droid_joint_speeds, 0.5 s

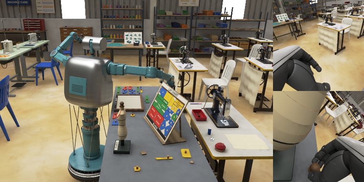R joints 96 79 -110 70 104 -31 -10, 522 -599 43, 0 0 -100, 100 -8 0, 17, tips 15 28 124, 23 61 125, 6 60 125. L joints 102 75 -50 101 97 -83 52, 498 347 410, 11 -56 -82, -98 -20 1, 19, tips 15 -23 124, 16 -71 125, 7 -43 74. Torso joints 255. Base. Camera -1616 -1302 854, 84 43 -33, 46 -89 1

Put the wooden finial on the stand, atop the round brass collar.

[0.38, 0.26, 0.38, 0.23, -0.17, -0.73, -0.15, 0.98, 0.000, 0.008, -0.002, -0.001, -0.004, 0.000, 0.001, -0.003, -0.003, 0.00, 0.00, 0.00, 0.00, 0.00, 0.00, 0.00, 0.80, 0.000, 0.000, 0.000, 0.000, 0.000, 0.000, 0.000, 0.000, 0.000, 0.000, 0.000, 0.000, 0.000]
